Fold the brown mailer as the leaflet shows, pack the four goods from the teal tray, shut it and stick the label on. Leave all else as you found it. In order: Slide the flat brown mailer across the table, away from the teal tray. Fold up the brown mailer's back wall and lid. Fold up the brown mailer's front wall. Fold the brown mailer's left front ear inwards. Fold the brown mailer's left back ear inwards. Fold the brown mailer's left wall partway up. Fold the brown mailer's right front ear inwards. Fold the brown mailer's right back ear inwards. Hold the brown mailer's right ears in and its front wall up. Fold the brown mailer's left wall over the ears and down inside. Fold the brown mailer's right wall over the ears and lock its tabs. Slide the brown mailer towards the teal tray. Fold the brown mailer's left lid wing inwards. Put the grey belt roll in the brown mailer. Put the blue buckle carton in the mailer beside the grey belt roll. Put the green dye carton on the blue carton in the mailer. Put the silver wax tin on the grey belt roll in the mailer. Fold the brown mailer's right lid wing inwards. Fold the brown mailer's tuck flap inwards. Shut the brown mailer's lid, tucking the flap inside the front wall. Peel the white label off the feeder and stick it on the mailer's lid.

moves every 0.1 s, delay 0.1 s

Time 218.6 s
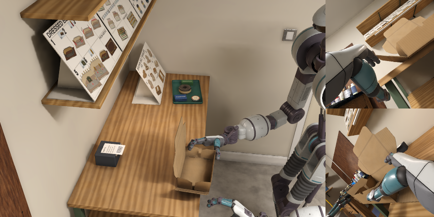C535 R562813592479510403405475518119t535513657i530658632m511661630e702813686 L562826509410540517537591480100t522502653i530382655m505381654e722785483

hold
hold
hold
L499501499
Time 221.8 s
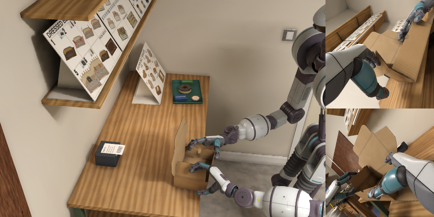C535 R562813592479510403405476518119t533520657i530658632m510661629e702813686 L541803537420555526518563424079t521492653i529394655m505391654e685755454

Rt494505500 L485497517490513499500t500489500i501508500m500511500e458472493
Rt499504500 L487499517490514499500t500490500i501505500m500511500e461478498
Rt505504500 L487503517490514499500t500493500i501505500m500505500e463484502
Rt509504500m494499501 L487506517490515498500t500498500m500505500e463487504
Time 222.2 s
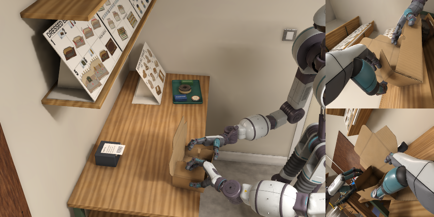C535 R562813592479510403405476518115t527524657i530658632m510662629e702813686 L536802544425558532503551414053t521479653i529405654m505405655e669745451

Rt510504500 L488509516490516497500t500503500i501500500m500501500e463491507
L489511514489515497500t500494499i500504499m500504499
L491511510487514497500t501483497i500510498m500506498
L493512507485512497500t502477496i500514498m501508498
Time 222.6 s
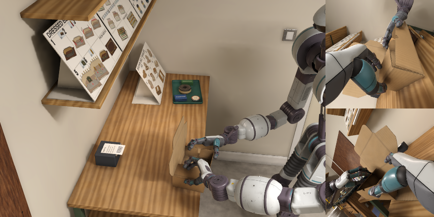C535 R562813592479510403405475518113t537527657i530658632m510663629e702813686 L532806551435566538484536408042t521473652i529411654m505410654e652740454

L494513504484510498500t500504501i501497501m500498501
Rt491503500 L495516505485509497500t501510502i501493502
Rt488505500 L496517504486508497500t501513503i501490502
Rt489506499 L496512502490505498500t500505501i501495501
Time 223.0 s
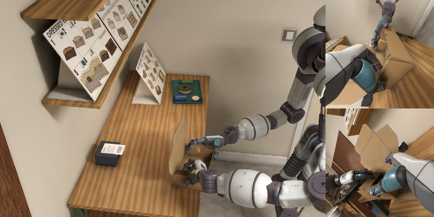C535 R562813592479510403405476518111t533529657i530658632m509663629e702813686 L531811552441574532473520406046t522475653i530408655m506409654e644736456

Rt492506499 L498506500495502499500t499500500
Rt496506499 L499503500498500499500t500498499
Rt501505500m494499501 Li500501499
Li500502499
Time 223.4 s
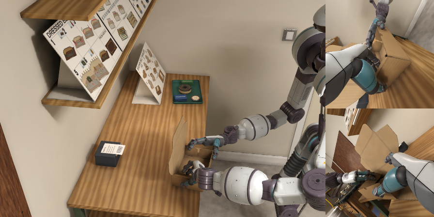C535 R562813592479510403405476518107t525533656i530658632m509663629e702813686 L530814552443577529471514405050t521477653i530404655m506408654e640734458

Li500503499
Li500500499m500501500
L498501500t500496500i500499500m500505500
L496501501499501499500
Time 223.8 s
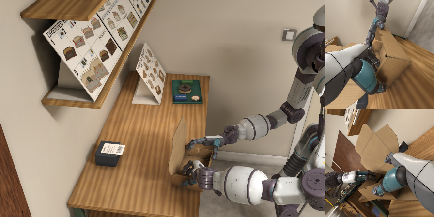C535 R562813592479510403405475518106t526534657i530658632m509663629e702813686 L530814552443577529471514405050t521476653i530404654m506408654e639734458

L495502501498502499500t500496500m500505500
L494502502498502498500t500497500i500500501m500504500
L495503502t500497500
L495503502499501499500t500497500m501500500
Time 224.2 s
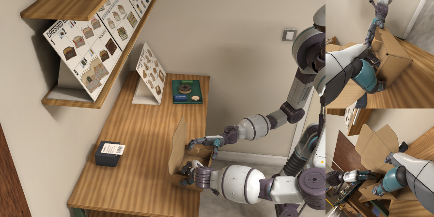C535 R562813592479510403405475518106t526534657i530658632m509663629e702813686 L529814553445578529469513406043t522472653i530402655m506414655e637734459

L495503501498501499500t500499500i500503500m500501500
L494503502498502498500t500496499i500505499m500502499
L494502503t500495499i500505499m500504499
L495503502499501499500
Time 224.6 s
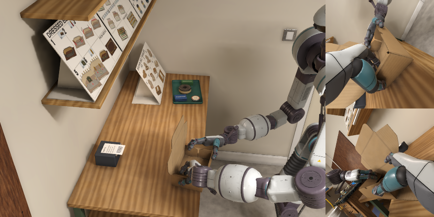C535 R562813592479510403405476518105t527535657i530658632m509663629e702813686 L527815553447580528467511406040t522471653i530405655m506415654e634735461

Rt501502500 L495503502499501499500t500494499
L495503503498501498500t501493499i500503500
L494502503498501498500t501492499i500503500m500503500
L494503504499502499500t501491499i500503500
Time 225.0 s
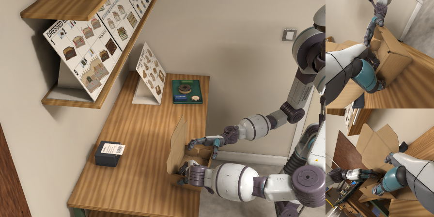C535 R562813592479510403405475518105t528535657i530658632m509663629e702813686 L526815554449581527466510406036t521469653i530407654m506417654e632735463

Rt499501500 L495503504499502499500t501490498i500504499m500504499
Rt498501500 L495504503499501498500t501490498i500505499m500506498
L495503503498501498500t502489498
L495503504499502498500i500504500m500505499
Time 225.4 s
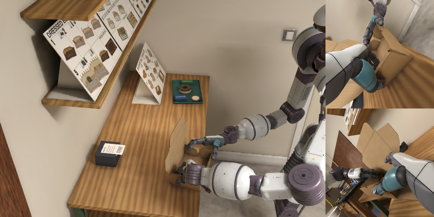C535 R562813592479510403405476518105t527535657i530658632m509664629e702813686 L524816554451583527464509407029t521465652i530411654m506419654e629735465

L496503504499501498500t502489497i500505499m500504499
L497505502499500498500t502489497i500506499m500506499
L499505501499500498500t502488497i500506499
L499506501499500497500t502491498i500503500
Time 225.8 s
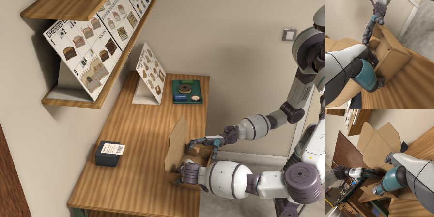C535 R562813592479510403405476518105t526535657i530658632m509664629e702813686 L523816555453584526464508407022t521461651i530416653m506422653e627735466

L499506501t502495500i500498501m500502500
L499507502500500497500t502499501i500495501m501500500
L500507502500500497500t502501501i500495501m500499501
L499506501499500497500t502502500i500496500
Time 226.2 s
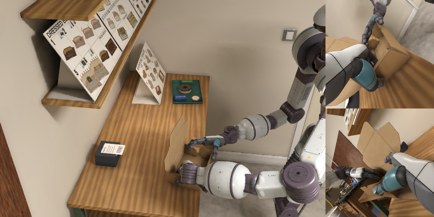C535 R562813592479510403405476518105t526535657i530658632m509664629e702813686 L522818555456586526464509407023t521462652i530415654m506422654e626735467

L499505500499500497500t501501500i500497500
L498504499499500497500t501501500
Lt500501501i500498501
L499502499m501500500
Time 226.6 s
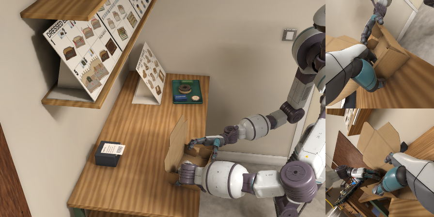C535 R562813592479510403405476518105t526535657i530658632m509664629e702813686 L522819555459588525464509407028t522464653i530411654m505421654e624736469

Lt499504500i500505500m500494500
Lm500494500
Lt500503500m500495500
hold
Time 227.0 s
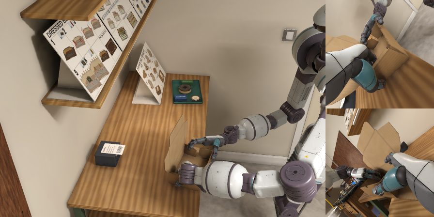C535 R562813592479510403405476518105t526535657i530658632m509664629e702813686 L523820555459588525464509407033t521468653i530414654m506415654e624736469

Li500503500m501500500
R499505500 Lm500501500
R499507500 L499501500500501500500i500503500
L498500500i500503500
L497500501500502500500
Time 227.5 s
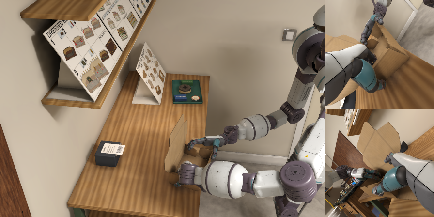C535 R562813592479510403405475518105t526535657i530658632m509664629e702813686 L523819555459588525464509407033t521469653i530415655m506415655e624736469

L495499501500502500500
L495499502500503500500i500503499
L495498501500503500500
L496499501500503500500
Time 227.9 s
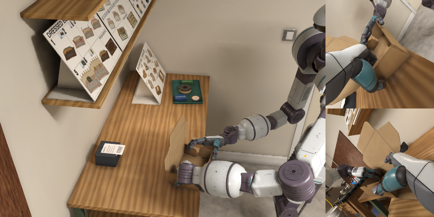C535 R562814592479511403405475518105t526535657i530658632m510664629e702813685 L521819555460588526461509408033t521469653i530416655m506415655e622736470

L495499501500502500500
L496501502499502500500
L495502502
L496503502
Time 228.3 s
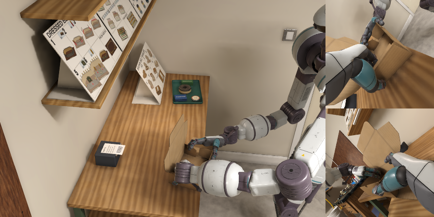C535 R562814592479511403405475518105t526535657i530658632m510664629e702813685 L520818556460588528458509410032t521469653i530417654m506415655e620736472

L496503502i500501500
L496503503
L496504503
L496504502
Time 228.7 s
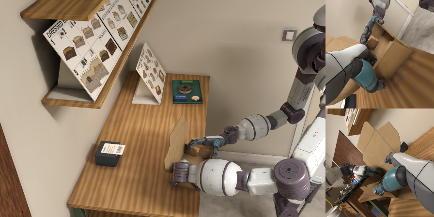C535 R562814592479511403405475518105t526535657i530658632m510664629e702813685 L519819557461588527457509410032t521469653i530417655m506415655e619737474

R500505500
hold
Li500501500
R499505500 L499501500i500501500
Rt500497500m496496503 Li500501500
R499503499t496457496i500497503m496493507 Li500500499
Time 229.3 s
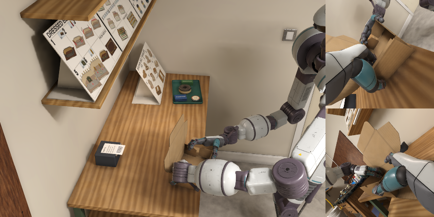C535 R562814592479511403405475518105t526535657i530658632m510664628e702813685 L518820558460588527457509410032t521469653i530416655m506415655e618737474

R499501496t495445491i500494506m496489510
R502495496i500491509m495487512
R507490499i500489509m495486511 Li500500501
R513486510t500491497i500489509m496486511 Li500501501
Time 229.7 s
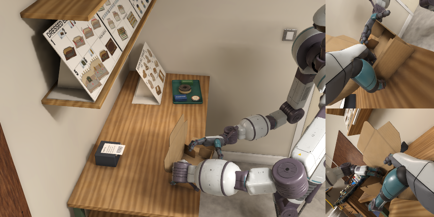C535 R562813591479510403405476518119t522487651i530652638m509656637e701813687 L518820558461588527457509410033t521469653i530416654m506415655e618737474

R519484521t500494497i500489508m498487509 Lt500499500
R523484531t500493496i500489508m500488508
R526485536t500494496i500488507m500489507
R521489529i500488505m500489505
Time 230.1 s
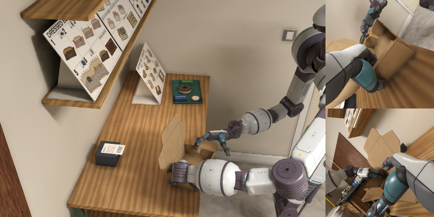C535 R569807598479510403404478518119t522477646i530639649m506639649e705809700 L518820558460588527457509410033t521469653i530415655m506415655e618737474

R511495514i500489504m500489503 Lt500498500
Ri500489502m500489501
Rm500489500
Rm500495500 Lt500497499i500502499
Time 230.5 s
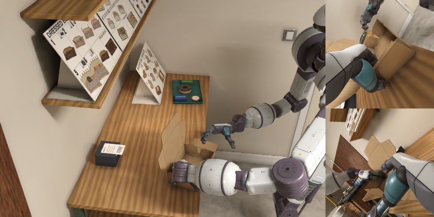C535 R575803606479510403404478518119t522473644i530624655m506625654e712807706 L518819558460588527457509410033t521469654i530415655m506415655e618737474

Rt500501501i500501500m500501500
Rt500511504i500494501m500498500
R501500501t500501501i500499500m500498500
Rt500502501i500499499
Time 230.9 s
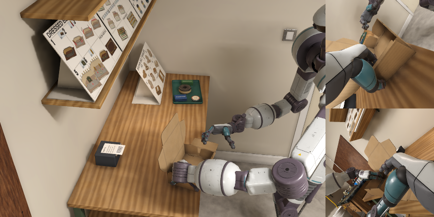C535 R575804606480509403404478518119t522475645i530620655m506621654e712807705 L518820558460588527457509410032t521469653i530416654m506415655e618737474

Rt500502502
hold
Rt500502501
Rt500498499
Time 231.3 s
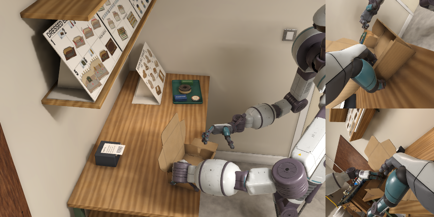C535 R575803606480509403404478518118t522480648i530618654m506619654e712807706 L518820558460588527457509410032t521468653i530416654m506415655e618737474

Rt500496499i500498501m500499500
Rt500497497i500491501m500495500
Rt500507502i500485502m500492500 Lt500498500
Rt500514504i500484501m500491500
Rt500493496i500508499m500504500
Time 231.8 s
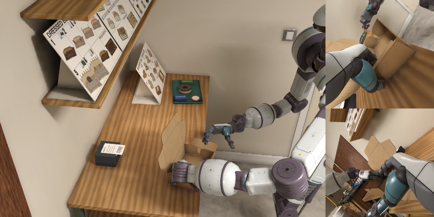C535 R575803606480509403404478518113t522478646i530610656m506614654e712807706 L518820558460588527457509410032t521468653i530416654m506415655e618737474

Rt500491496 Li500502500
Rt500493498
Rt499505504
Rt500507504 Lt500497500
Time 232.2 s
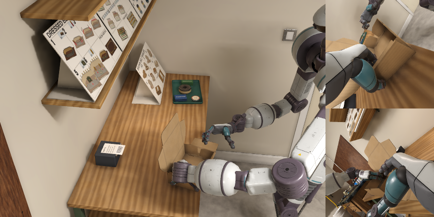C535 R575803606480509403404478518119t522476645i530617655m506617654e712807706 L518820558460588527457509410032t521468653i530416655m506415655e618737474

Rt500504502
Rt500505503
Rt500507503
Rt500510504
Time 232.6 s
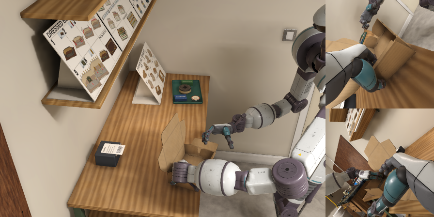C535 R575803606480509403404478518115t521482650i530618655m506618654e712807706 L518820558460588527457509410032t521468654i530416655m506415655e618737474

Rt500511502
Rt500509501
Lt500498500i500501500m500504500
Rt500503500i500498500m500499500 L499501499500501500500t500499500m500505500
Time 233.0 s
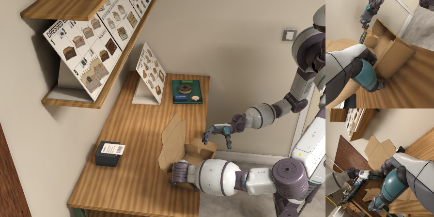C535 R575804606480509403404478518102t522495653i530618655m506618654e712807706 L518820558460588527457509410032t521468654i530416655m506415655e618737474

Ri500501500m500501500 Lm500505500
Ri500501500 L499501498500501499500i500501500m500505500
Rm500501500 L499501498500501499500t500498500i500502500m500501500
L499501498500501500500t501485496i500509497m500504498
